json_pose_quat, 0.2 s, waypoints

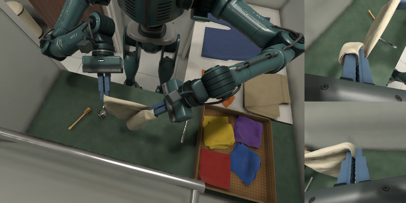R 489 -68 1116, 85 17 -49, 19 -98 0, 4. L 512 84 1110, 25 -66 -70, -93 -36 0, 2. Base. Camera 637 89 1530, -36 -2 -93, -17 99 5
{"right": {"position": [0.489, -0.068, 1.116], "rotation": [0.050, -0.859, -0.082, -0.502], "gripper": 0.004}, "left": {"position": [0.512, 0.084, 1.110], "rotation": [0.219, 0.760, -0.523, 0.317], "gripper": 0.002}, "base": [0.000, 0.000, 0.000]}

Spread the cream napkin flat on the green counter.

{"right": {"position": [0.487, -0.074, 1.117], "rotation": [0.046, -0.859, -0.071, -0.505], "gripper": 0.000}, "left": {"position": [0.510, 0.093, 1.108], "rotation": [0.223, 0.735, -0.575, 0.283], "gripper": 0.000}}
